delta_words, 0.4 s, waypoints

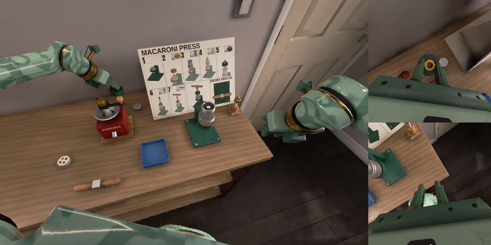R 264 374 256, 4 94 35, 100 -2 -7, 26. L -308 410 531, 24 86 46, 88 1 -47, 25. Base. Camera 1382, 0 78 62, 100 0 0

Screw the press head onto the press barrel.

R right 0 L right 84 up 101 near 65 cw 4 close 16 B500500500
